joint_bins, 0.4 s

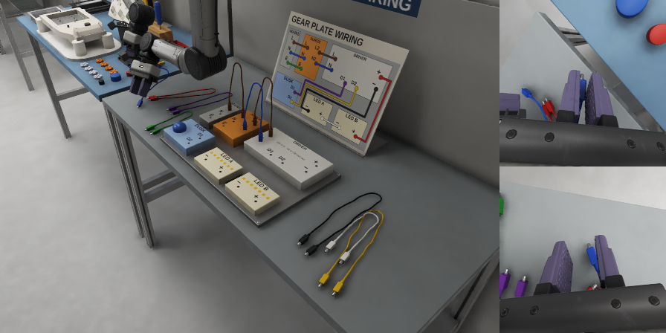R joints 3 -2 -93 86 42 -99 74, -60 92 62, -61 -23 -76, -35 94 0, 30. L joints 17 61 -103 131 32 -72 28, 4 267 111, -42 6 -91, 77 55 -32, 11. Torso joints 606. Base. Camera -530 -1159 714, 48 62 -62, 78 -62 -1

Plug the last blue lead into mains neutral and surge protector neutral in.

129 119 122 108 124 135 115 81 128 128 128 128 128 128 128 0 128 128 128 128
